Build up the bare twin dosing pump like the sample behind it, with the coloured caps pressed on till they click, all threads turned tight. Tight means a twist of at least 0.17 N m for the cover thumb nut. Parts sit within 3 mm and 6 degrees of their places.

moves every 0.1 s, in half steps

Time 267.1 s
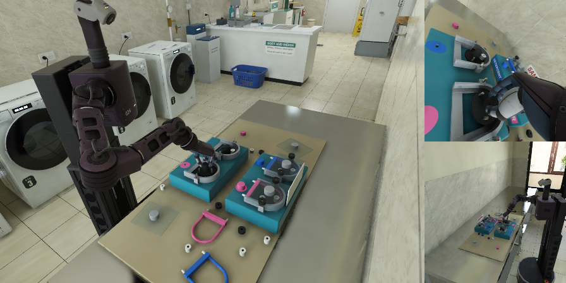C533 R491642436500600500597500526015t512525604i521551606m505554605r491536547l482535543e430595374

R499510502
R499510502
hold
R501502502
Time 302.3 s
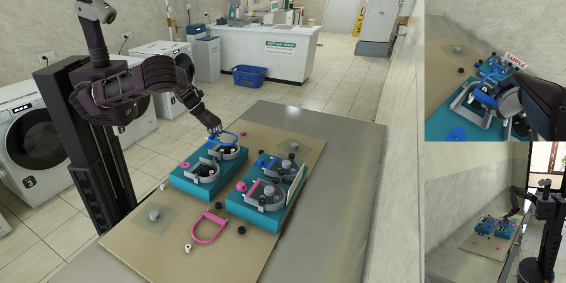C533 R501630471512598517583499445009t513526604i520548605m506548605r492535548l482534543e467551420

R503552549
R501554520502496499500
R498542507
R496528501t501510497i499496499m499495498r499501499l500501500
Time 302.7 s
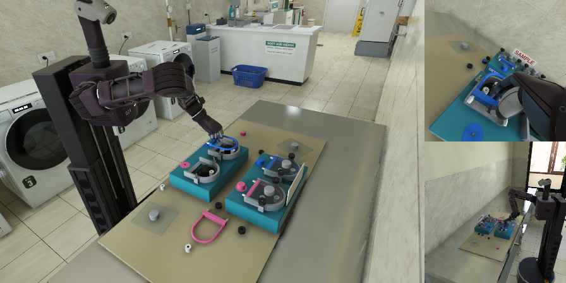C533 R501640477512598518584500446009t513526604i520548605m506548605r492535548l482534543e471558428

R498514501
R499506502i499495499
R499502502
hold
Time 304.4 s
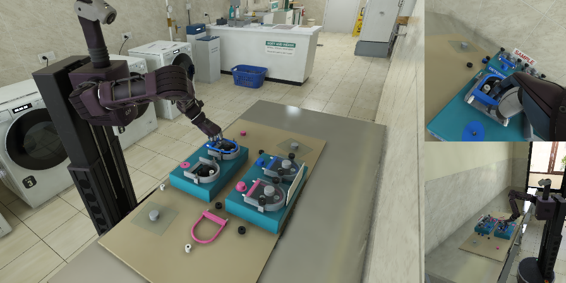C533 R501643477515597517584496447010t513526604i520549606m505549606r491536547l482535543e472561429

R498510501
R498510501
R499508502
R499502502
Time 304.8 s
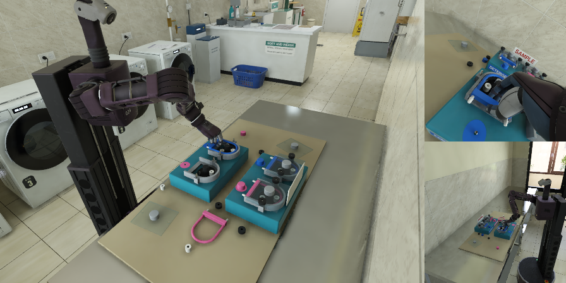C533 R501645477515597517584496447010t513526604i520549606m505549606r491536547l482535543e472563429

hold
hold
R499506502
R499514502t500507498i499495498m500496498e503506510
R499514502t500503499i500498499m500499499
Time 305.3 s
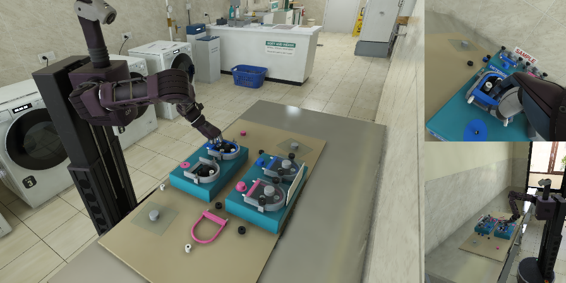C533 R501646477516597517584496447010t513526604i520549606m505549606r491536547l482535543e473563430

R499508502t500499500i500501500m500501500
R498504501t500497500i500504500m500504500
Rt500496500i500505500m500505500
hold
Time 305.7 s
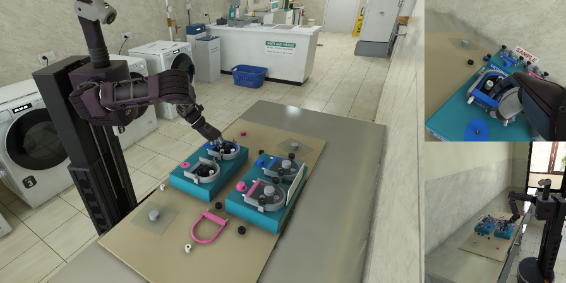C533 R501648477516597517584496447016t512523604i520551605m505552605r491536547l482535543e473564430

Rt500501500i500505500m500504500r500500501l500500501
Ri500503500m500502500r500498505l500500503
Rt500502500r500499503l500499503
Rr500498505l501498505
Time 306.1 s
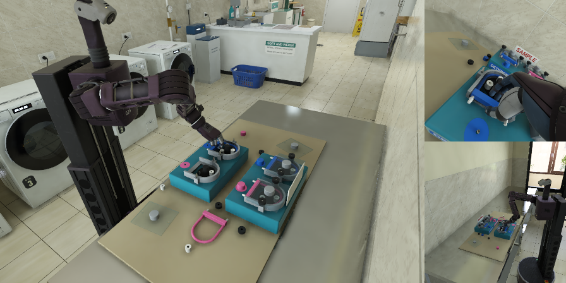C533 R501648477516597517584496447020t513523604i520556606m505555605r491535550l481535545e473564430

R498484501t500495500i500505500m500506500r500499504l501498503
R498456499r500499504
R494434477498490501500t500495500l500500501
R490428441496472501500l500500501e456428414
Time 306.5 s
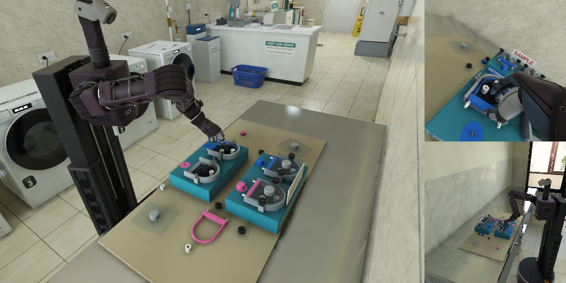C533 R501640475515597517586496448029t512519604i520560606m505561605r491534555l482533549e471558426

R484444403495458503500l500500501e436452364
R478474380495450505500e415504322
R475500370493448504500e394554307
R475510368492450502500e373574327
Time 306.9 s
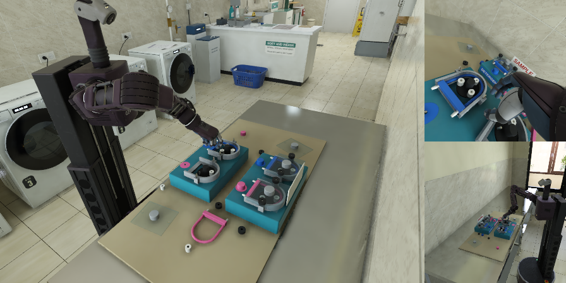C533 R497634453507598517598497479031t512518604i520561606m505561605r491534555l482533549e454557395

R477512369492450502500e356572357
R475512370492448502500e347566388
R476512374492450500500e356554419
R478512380492452500500e383532451
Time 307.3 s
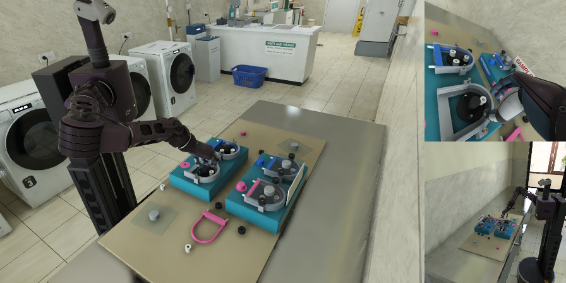C533 R492636429501599514600498509031t512518604i520561606m505561605r491534555l482533549e425570371

R479512385492454500500e409520471
R483510393491456498500e424526479
R483510397491458498500e440536485
R478512390491454498500e452534490
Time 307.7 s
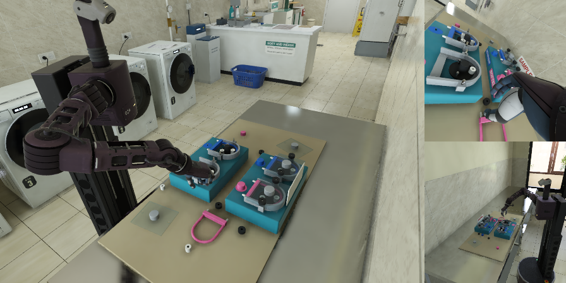C533 R488639403498600508591499542031t512518604i520561606m505561605r491534555l482533549e409576366

R477510378493450498500
R477512376493448498500
R476516374493446496500
R480530396495450495500
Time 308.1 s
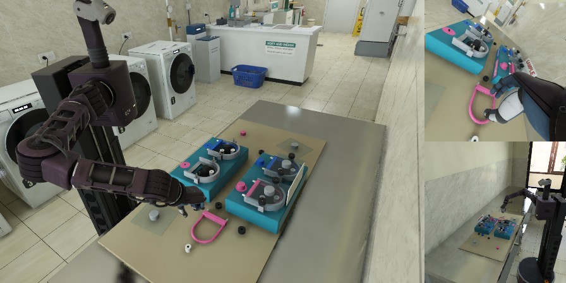C533 R482642377498600503571500570031t512518604i520561606m505561605r491534555l482533549e406579366

R486544419495458495500
R491552453495470497500
R497550480496482499500
R499538498
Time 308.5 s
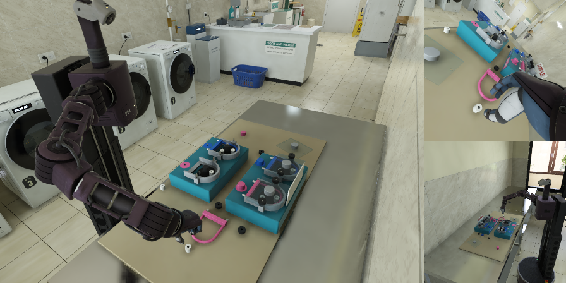C533 R480651366500600500554500584031t512518604i520561606m505561605r491534555l482533549e414582367

R499524504
R499512502
R499504502
hold
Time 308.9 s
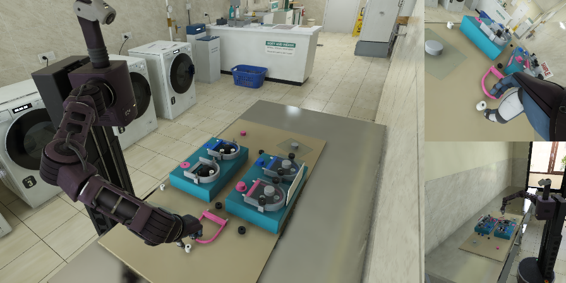C533 R480655366500600500553500585031t512518604i520561606m505561605r491534555l482533549e415583367

hold
hold
hold
R497528503499500498500
R495554503t500505500i500494500m500495500
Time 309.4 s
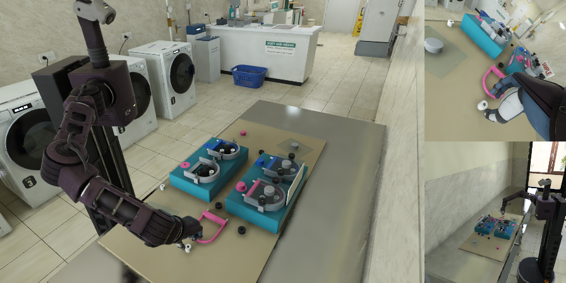C533 R480658366500600500553500585030t512518604i520561606m505561605r491534555l482533549e416584367

R495550503
R499526504i500494500m500495500
R499508504t500504500i500494500m500495500
R499502504i500494500m500495500
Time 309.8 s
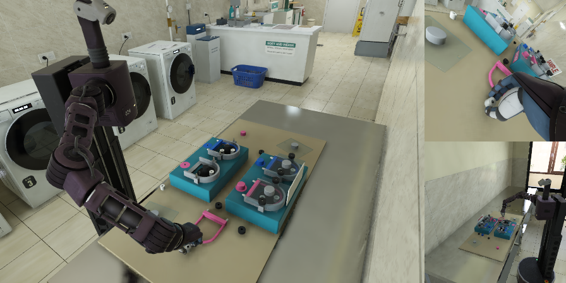C533 R480664366500600500553500585017t513524604i520552606m505554606r491534555l482533549e417587368

Rt500503500i499494500m500495500
Rt500504500i499493500m500495500
Rt500504500i500493500m500495500
Rt500501500i500497499m500499499
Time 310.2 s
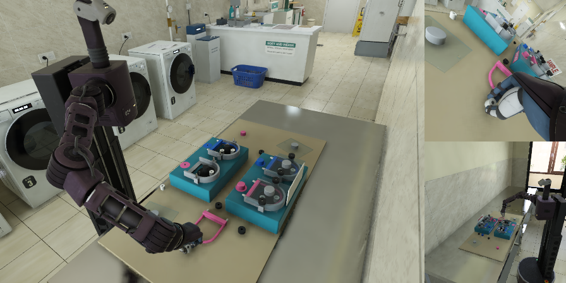C533 R480664366500600500553500585012t512524605i521547607m505550606r491534555l482533549e418587368

Rt501506498i499496498m500498498
Rt501512496i498495497m500496497r500500498l501500498
Rt502514496m500495498
Ri499494497r500500497
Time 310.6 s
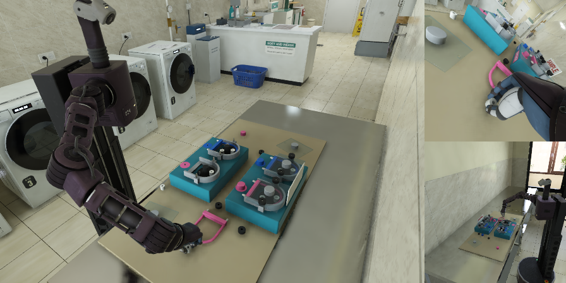C533 R480664366500600500553500585010t512526604i520547606m505550605r491534554l482533548e418587368

Ri499493498m500494498l501500498
Rr500500498
Rr500500498l500500498
R501498502
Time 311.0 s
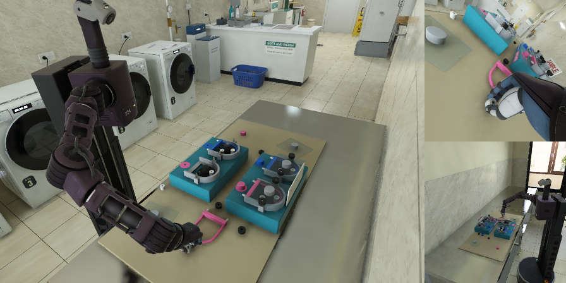C533 R480664366500600500553500585010t512526604i521547606m505550605r491533551l483533546e418587368

Rt501508498i498495498m500495498r500500498l500500498
Rr500501498l500501498
hold
Rm499496498r500501498
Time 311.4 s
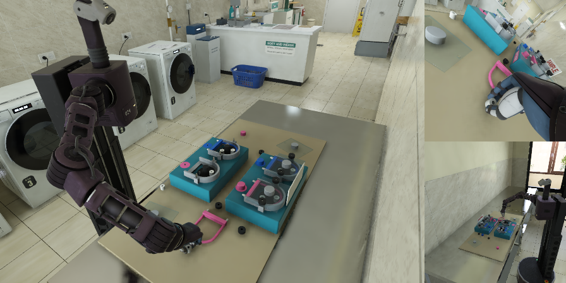C533 R480664366500600500553500585010t512525604i520547606m506550605r492534549l482534544e418587368

hold
R499482504t502510497r500501499l500501499
R500454508r500501499
R503428532502484499500i499494498
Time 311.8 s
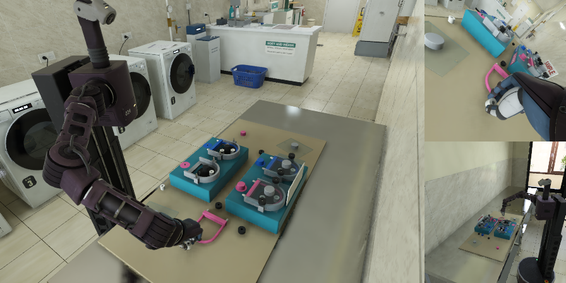C533 R480658367500600500553500585010t513526604i520547606m505550605r492535547l482535543e416585368

R506416569502456499500r500501499
R514424604500432500500t501510497m500495498
R517444626498426501500t501512497i498493497e549476512
R521456637500424500500m500494498
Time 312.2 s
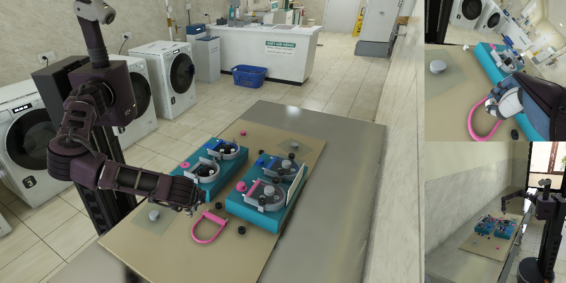C533 R483645388501600499511500599010t512526604i520547606m505550605r492536547l482535543e420581368

R519462638500424500500t502512496
R517464638502422499500
R517466638502424499500e595476551
R517468638500426500500e603460565
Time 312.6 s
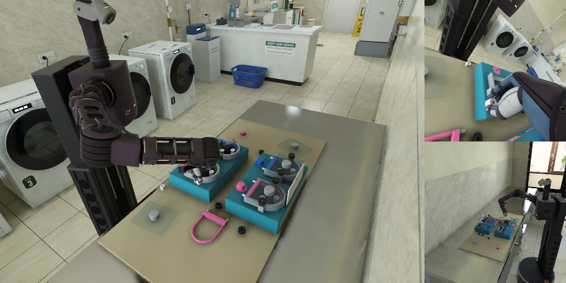C533 R487638415501600501458500591010t513526604i520547605m505550605r492536547l482535543e436577375

R519466640500424500500e607454583
R516476628500430500500e597462590
R514492612500440500500e586468595
R509514578500454500500e560482577
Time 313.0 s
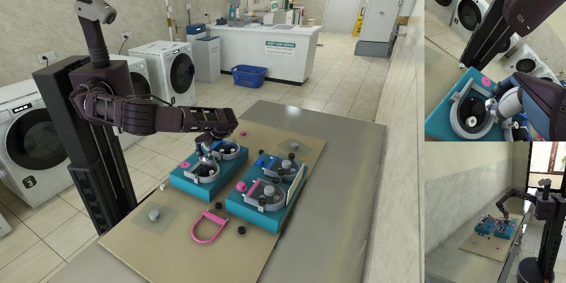C533 R491635440501600500421501562010t513526604i520547605m505550605r492536547l482535543e457569393

R504532538502470499500e538504550
R499536511502486499500e518518520
R498528501
R497514503
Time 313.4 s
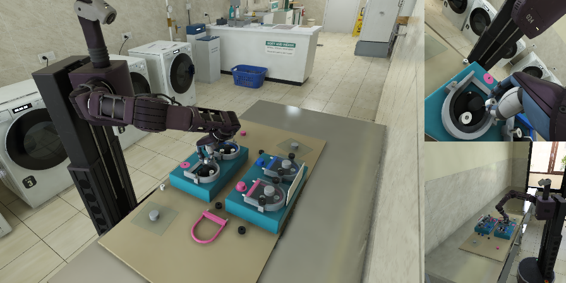C533 R491641442501600501416500554010t513526604i520547605m505549605r492536547l482535543e462570400

R497506505
hold
hold
hold
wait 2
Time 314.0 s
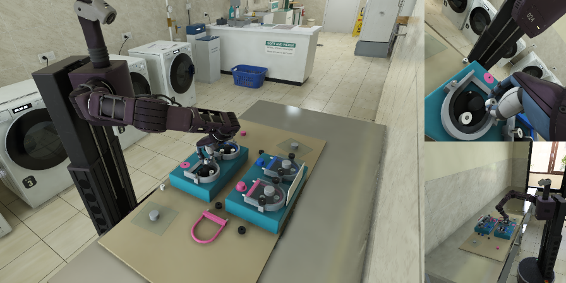C533 R491641442501600501416500554010t513526604i520547605m505549605r492536547l482535543e462571400

R498506501
R498512501
R498512501
R499508502
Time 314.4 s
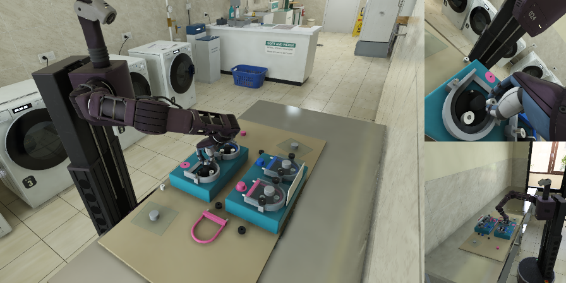C533 R491643442501600501416500554010t513526604i520547605m505549605r492536547l482535543e462572400

R499508502
R499510502t501512497
hold
hold
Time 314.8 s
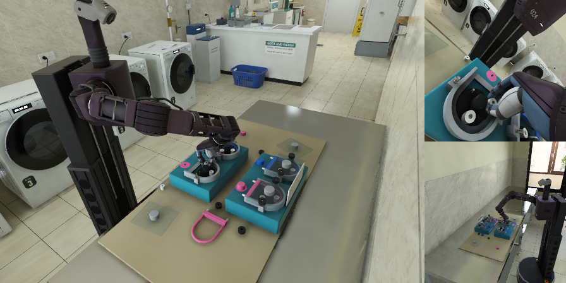C533 R491645442501600501416500554010t512526604i520547605m505550605r492536547l482535543e462573400

hold
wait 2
R496500501
hold
hold
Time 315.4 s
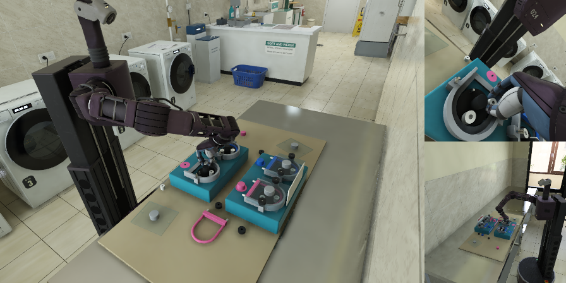C533 R491645442501600501416500554010t512526604i520547605m505550605r492536547l482535543e462573400

hold
R499506502
R499512502t501509497i499495498m500496498
R499512502t500503499i500498499m500499499
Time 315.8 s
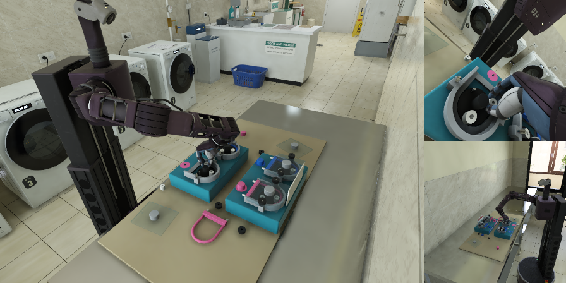C533 R491647442501600501416500554010t512526604i520547605m505550605r492536547l482535543e462574400

R499508502t500499500i500501500m500501500
Rt500497500i500503500m500503500
Rt500495500i500505500m500505500
Rt500495500i500509500m500506500r500500503l500500502
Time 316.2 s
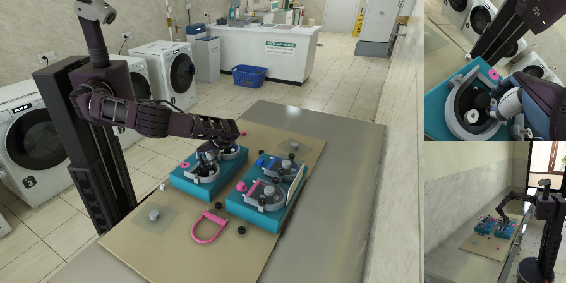C533 R491648442501600501416500554016t512523604i520550605m505553605r492536547l482535543e462575400

Rt500499500i500507500m500504500r500499503l500499502
Ri500504500r500498506l501498505
Rt501502500r500499504l500499503
Rr500500503
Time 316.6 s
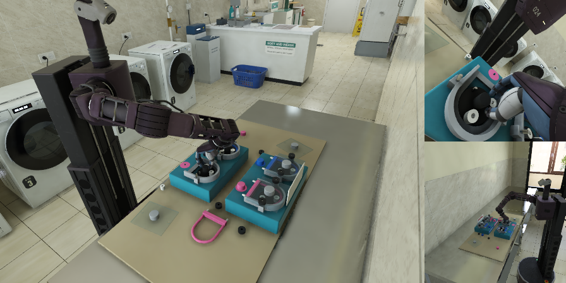C533 R491648442501600501416500554023t512521604i520557605m505557605r492534552l482533547e462575400

R498482501t500489500i500512500m500512500r500500502l500500501
R496454501t500488500l500500501
R484438488500516500500r500500502e473458468
R466438468498546501500r500500501l500500501e441454433
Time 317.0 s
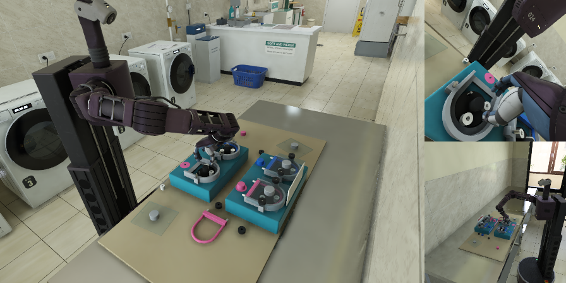C533 R491642442501600501416500555042t512512605i520567606m505567605r492534554l482533548e460571397

R449456448498570501500l501500502e411462408
R437484436500582500500e384496393
R434506433501584502500e368532395
R434518433501586502500e357544408
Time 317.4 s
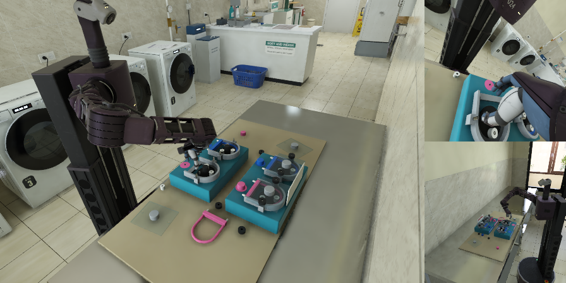C533 R479636429501600500458501591046t513510604i520569605m505569605r492534555l482533550e438569377

R435522437500586500500e352544428
R435522437500586500500e342542445
R435522435501586502500
R436522432501586502500
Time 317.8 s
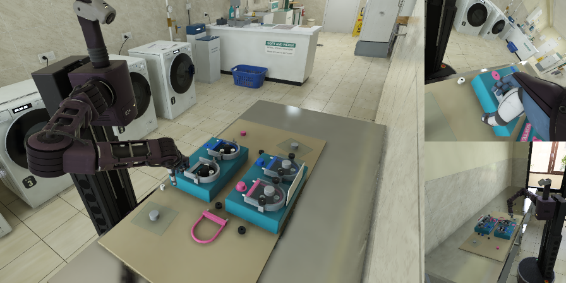C533 R466641416501600500517500599046t513510604i520569605m505569605r492534555l482533550e407577366

R436524432501586502500
R437524434500586500500
R443526441500580500500e363540531
R451526449500570500500
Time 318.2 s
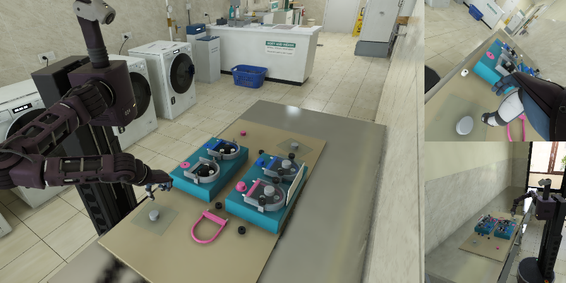C533 R453646402501600500570499572046t513510604i520569605m505569605r492534555l482533550e376586369

R465528462501556502500
R480530479499540502500
R494528491499524502500
R500524500
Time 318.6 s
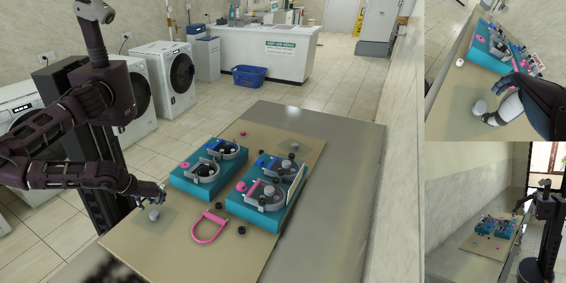C533 R448651396500600500588500547046t513510604i520569605m505569605r492534555l482533550e366588373

R502516501
hold
hold
hold
hold
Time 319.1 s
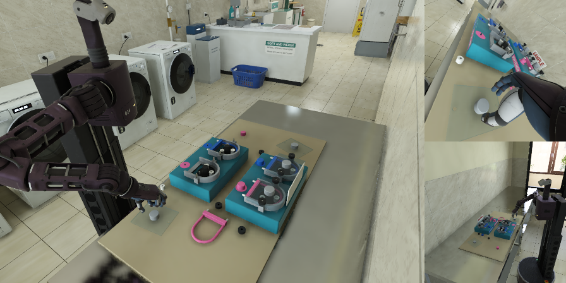C533 R448653396500600500588500547046t513510604i520569605m505569605r492534555l482533550e367588372

hold
R505500503
hold
hold
hold
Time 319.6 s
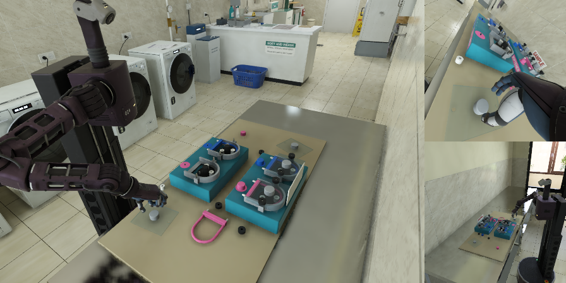C533 R448654396500600500588500547046t513510604i520569605m505569605r492534555l482533550e368588372

R501516502e507488494
R501532502500502500500e520484490
R501542504e527480486
R501542504t500506500i500495500m500495500e530486488
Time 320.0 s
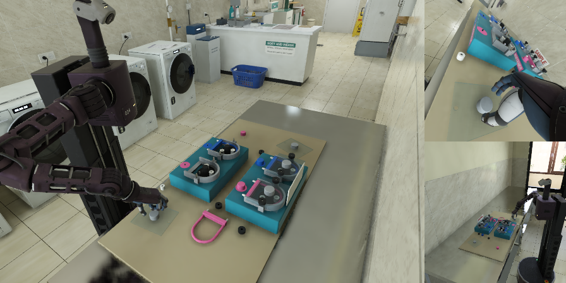C533 R448658396500600500589500546046t513510604i520569605m505569605r492534555l482533550e371585370

R501532504e526486489
R501520502i500495500m500495500e519490493
Rt500504500i500495500m500495500
R501502502499500498500t500504500i500494500m500495500
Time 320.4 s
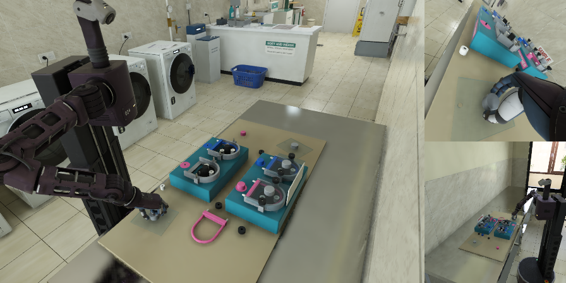C533 R448664396500600500589500546034t513516604i520563605m505563605r492534555l482533550e375584369

Rt500504500i500494500m500495500
R501500504t500504500i500494500m500495500
Rt500499500i500499500m500495500
Rt500504499i499498499m500499499
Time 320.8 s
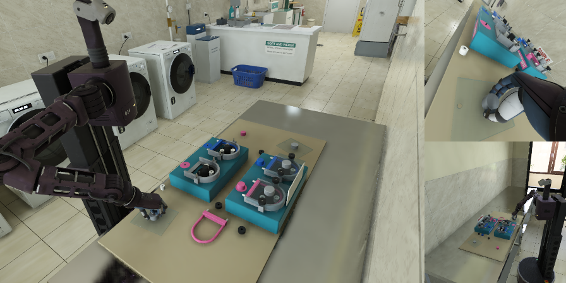C533 R448664397501600500589500546029t513516605i521558606m505557606r492534555l482533550e375584369

Rt501509499i499496499m500498499r500500498l500500498
Ri499497499m500499499
Rt501507499r500500498l500500498
Rt500506499r500500498l500500498
Ri500496499m500497499r500500498
R501484502r500500498l500500498
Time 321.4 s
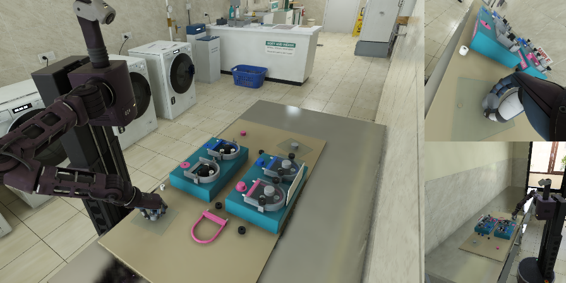C533 R448663397500600500589500546028t513518605i520558605m505558605r492534552l482533547e375584369

R501454502r500501498l500501499e479486506
R506420507500492500500l500501499e473482507
R512388515500480500500t501507498e479486508
R531384537500464500500i499495499r500500499l500500499e512498497
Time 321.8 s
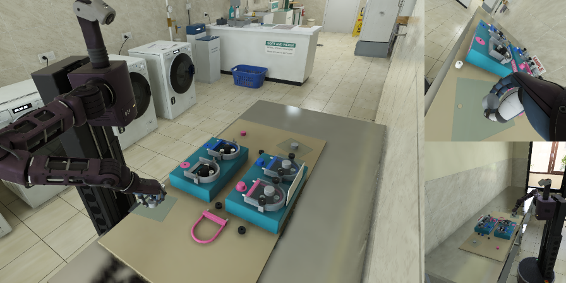C533 R450646398500600500584500554027t512518604i521558605m505558605r492535550l482534545e370581370

R555406566500454500500t501508498
R577438587500448500500r499501498l500500499
R589466600501446502500m500496499
R593484605500446500500
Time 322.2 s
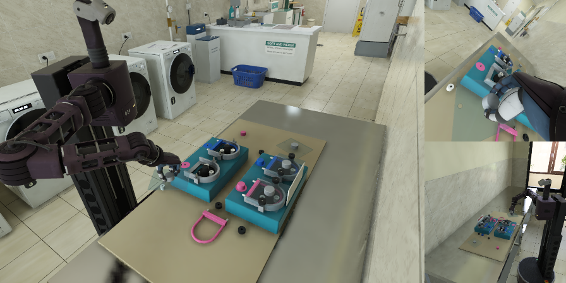C533 R465635415500600500560500580027t512518604i520558605m505558605r491536548l482534544e391580365

R591490608502448499500
R589492608502448499500e669492529
R589490608502448499500e664492549
R591490608499448498500e656494565
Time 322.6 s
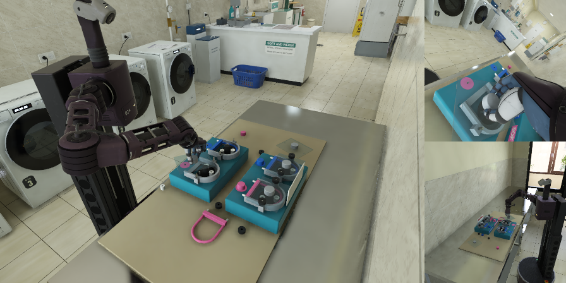C533 R484633437499600501526500596027t512518604i520558605m505558605r491536548l482534544e426579370

R591490608499446498500e647502583
R589490608499446498500e637508600
R589490608501448498500e624512614
R582492602501450498500e610506624
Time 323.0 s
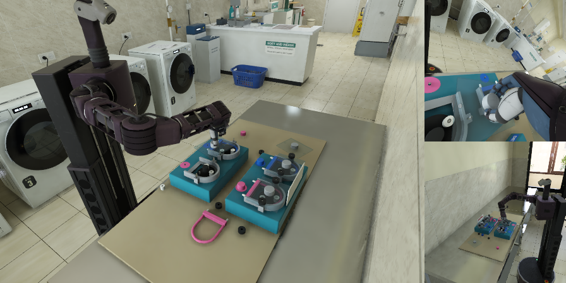C533 R503631458500600501489499599027t512518604i520558605m505558605r491536548l482534544e455580390

R572498588499458498500e584504618
R554506568499466498500e558510600
R532520543499476498500e533518570
R514526521499486498500e517518539
